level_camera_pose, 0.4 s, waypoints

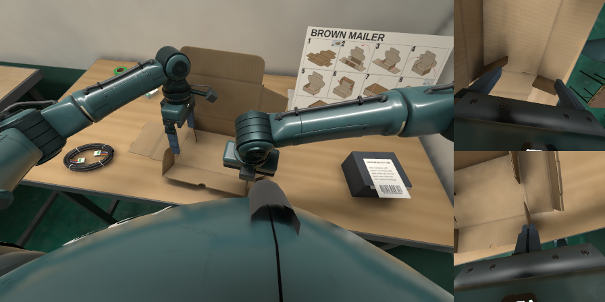R 56 463 271, 5 97 23, 97 0 -24, 2. L -125 463 393, -3 99 -17, -22 -17 -96, 109. Base. Head 9 54. Camera 553, 0 81 59, 100 0 0
R514616318505597523597500476002 L469616348497599483478483404109 B500500500 E500500

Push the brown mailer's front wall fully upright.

R516618326504599515597499476004 L468620348495597477478477405110
